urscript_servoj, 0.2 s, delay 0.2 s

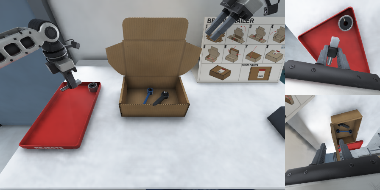R joints 110 32 -105 41 -46 95 -78, 581 -241 1061, 0 50 -87, -100 0 0, 38. L joints 80 46 -76 75 81 -95 -11, 532 300 877, 0 0 -100, -64 -77 0, 25. Torso joints 346. Base. Head 0 45. Camera 121 0 1221, 70 0 -71, 0 -100 0
servoj([1.9202, 0.5616, -1.8250, 0.7131, -0.8103, 1.6562, -1.3617]) # right
rq_move(166) # right
servoj([1.3883, 0.7945, -1.3183, 1.3176, 1.4170, -1.6513, -0.1947]) # left
rq_move(197) # left
set_torso([0.346])
set_base([0.000, 0.000, 0.0000])
set_head([0.0017, 0.7893])

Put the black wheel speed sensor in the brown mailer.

servoj([1.9203, 0.5621, -1.8251, 0.7144, -0.8105, 1.6557, -1.3610]) # right
servoj([1.4570, 0.7049, -1.2675, 1.4599, 1.4595, -1.7860, 0.1313]) # left
rq_move(220) # left
